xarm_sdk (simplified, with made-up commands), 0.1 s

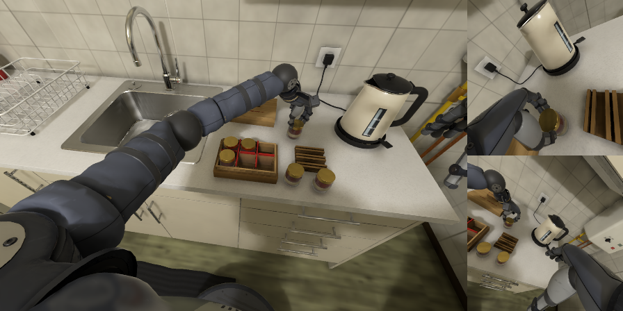R 441 -221 291, 0 0 -100, 100 0 0, 96, tips 15 -12 123, 21 106 124, 4 106 125, -13 107 122, -28 104 102. L 716 3 74, 0 0 -100, -82 57 0, 41, tips 15 -18 124, 24 -75 126, 6 -74 125, -10 -40 62, -21 -40 56. Camera 123 27 531, 61 23 -76, 35 -94 0
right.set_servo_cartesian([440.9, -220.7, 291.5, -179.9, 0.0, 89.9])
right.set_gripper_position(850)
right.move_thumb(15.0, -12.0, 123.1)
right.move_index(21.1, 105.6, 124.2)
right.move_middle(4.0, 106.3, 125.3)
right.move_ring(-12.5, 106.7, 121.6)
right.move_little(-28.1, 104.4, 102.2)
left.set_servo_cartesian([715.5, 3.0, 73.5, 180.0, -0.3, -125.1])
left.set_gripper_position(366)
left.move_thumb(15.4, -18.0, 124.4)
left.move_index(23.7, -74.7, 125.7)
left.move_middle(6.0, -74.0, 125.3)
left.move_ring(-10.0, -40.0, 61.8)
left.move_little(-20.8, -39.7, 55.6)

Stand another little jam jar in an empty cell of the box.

right.set_servo_cartesian([440.4, -220.6, 291.9, -180.0, 0.0, 89.9])
left.set_servo_cartesian([715.4, 3.9, 107.3, 180.1, -0.2, -125.1])
left.set_gripper_position(233)
left.move_thumb(16.2, -31.5, 122.2)
left.move_index(22.8, -65.8, 123.6)
left.move_middle(6.0, -67.0, 123.4)
left.move_ring(-10.0, -40.0, 58.8)
left.move_little(-20.8, -39.7, 53.6)
